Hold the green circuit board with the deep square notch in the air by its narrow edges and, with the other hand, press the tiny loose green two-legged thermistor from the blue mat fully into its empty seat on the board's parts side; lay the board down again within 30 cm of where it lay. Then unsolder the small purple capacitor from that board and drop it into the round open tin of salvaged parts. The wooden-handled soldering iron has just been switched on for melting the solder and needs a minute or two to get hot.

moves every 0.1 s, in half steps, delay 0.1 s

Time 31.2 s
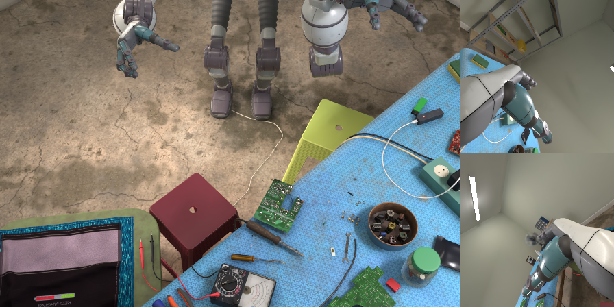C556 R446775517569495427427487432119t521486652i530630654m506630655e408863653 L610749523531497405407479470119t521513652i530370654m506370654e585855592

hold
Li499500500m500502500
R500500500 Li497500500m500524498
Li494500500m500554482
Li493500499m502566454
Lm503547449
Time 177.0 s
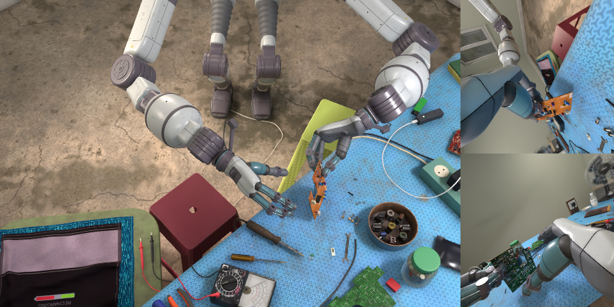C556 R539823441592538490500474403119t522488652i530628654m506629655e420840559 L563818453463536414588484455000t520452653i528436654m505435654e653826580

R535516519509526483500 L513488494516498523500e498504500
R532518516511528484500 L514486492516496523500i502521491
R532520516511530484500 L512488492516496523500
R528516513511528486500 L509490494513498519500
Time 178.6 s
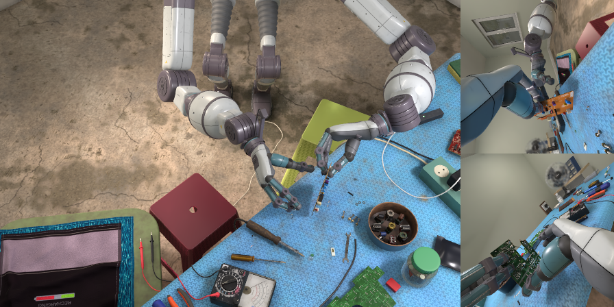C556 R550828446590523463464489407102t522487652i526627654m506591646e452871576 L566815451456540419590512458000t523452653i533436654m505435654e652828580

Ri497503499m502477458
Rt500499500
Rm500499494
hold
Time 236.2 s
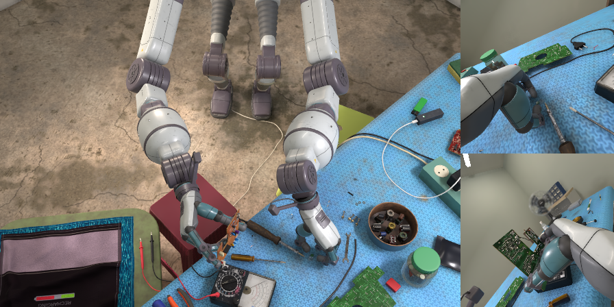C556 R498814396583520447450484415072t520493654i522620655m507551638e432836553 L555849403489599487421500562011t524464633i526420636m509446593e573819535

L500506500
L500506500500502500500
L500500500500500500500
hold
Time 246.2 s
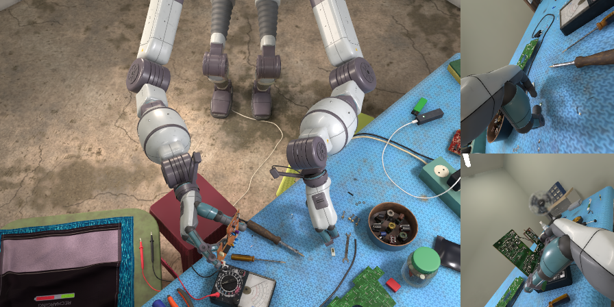C556 R498814396583520447450484415072t520493654i522620655m507551638e432836553 L565845422534594506479501598012t524465633i526419635m509446593e594824540

L494504499506504465500
L494504499508504465500
L496504499508502467500
L496502499506502469500e475482490
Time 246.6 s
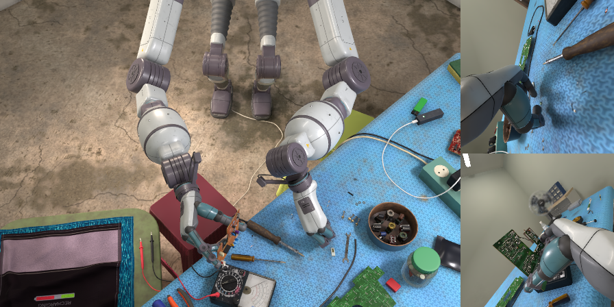C556 R498814396583520447450484415072t520493654i522620655m507551638e432836553 L565846421559580511482500598012t524465633i526419635m509446593e587820538

L498502502504502480500
L500500500501502492500
hold
L500500500
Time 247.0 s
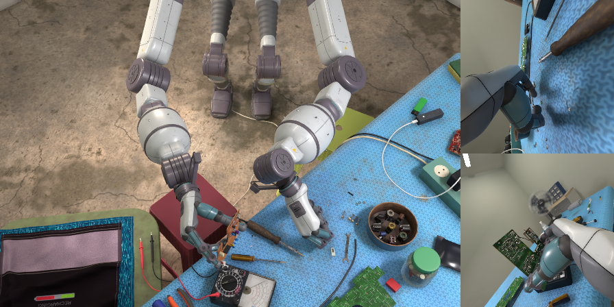C556 R498814396583520447450484415072t520493654i522620655m507551638e432836553 L565846422567574511483500599012t524465633i526419635m509446593e586819537

hold
L500504500
L500508500
L500508500
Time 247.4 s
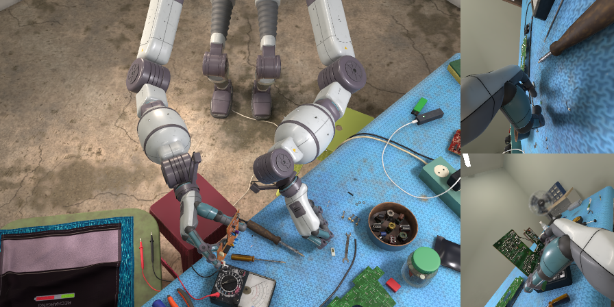C556 R498814396583520447450484415072t520493654i522620655m507551638e432836553 L565846422566574511483500599012t524465633i526419635m509446593e586819537

L500508500
L500508500
L500508500
L500500500
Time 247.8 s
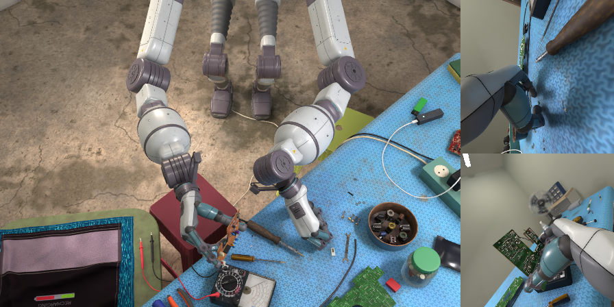C556 R498814396583520447450484415072t520493654i522620655m507551638e432836553 L565848422566574511483500599012t524465633i526419635m509446593e586820537

hold
hold
hold
hold
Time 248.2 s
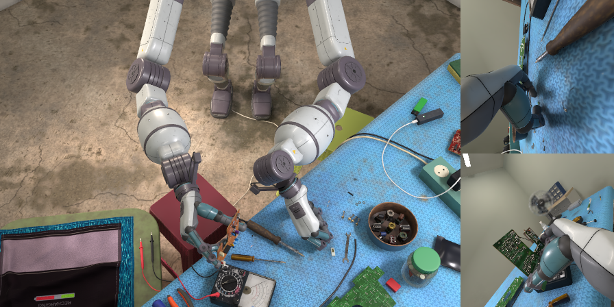C556 R498814396583520447450484415072t520493654i522620655m507551638e432836553 L565847422566574511483500599012t524465633i526419635m509446593e586820537

hold
Lt500499500i500502500
Lt500495500i501505500
hold
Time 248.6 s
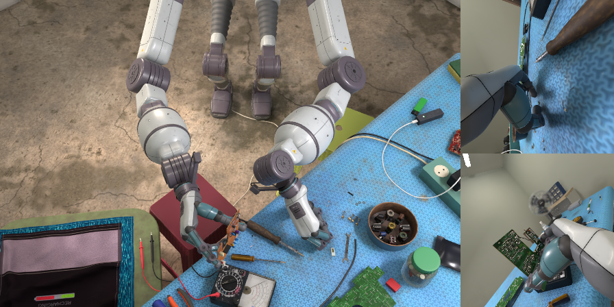C556 R498814396583520447450484415072t520493654i522620655m507551638e432836553 L565847422566574511483500599011t524464633i526420635m509446593e586820537

Li501505500
Li500505500
Lt500499500i500505500
Lt500498500i500505500
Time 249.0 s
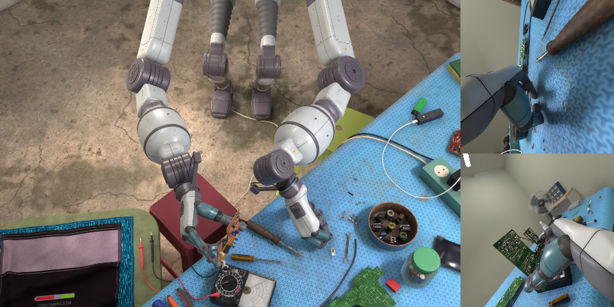C556 R498814396583520447450484415072t520493654i522620655m507551638e432836553 L565847421566574511483500599003t524460633i527426635m509446593e585820537

Lt500496500i501505500
Lt500496500i501505500
Lt500496500i501505500
Lt500496500i500504500
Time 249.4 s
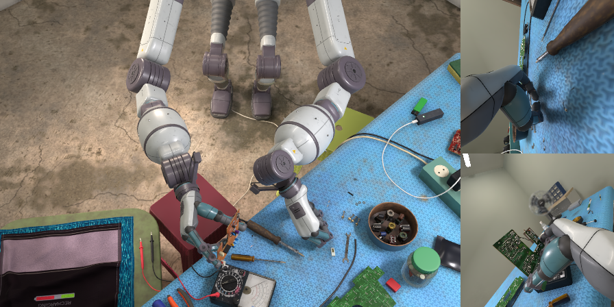C556 R498814396583520447450484415072t520493654i522620655m507551638e432836553 L565847421566574511483500599000t524456633i528432635m509446593e585819537

Lt500496500
L502504500t500500499i500501500
L504506501t501498498i501503498m500500498
Lm500501496
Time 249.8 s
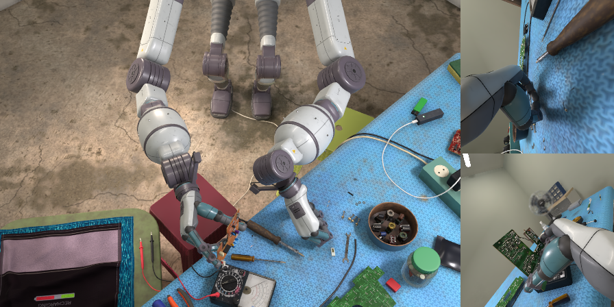C556 R498814396583520447450484415072t520493654i522620655m507551638e432836553 L565847421566574511483500599000t524455633i528433636m509446593e586820537

L504506501t501497498i501504498
Lm500500496
Lm500500496
L504508503t500496499m500500496
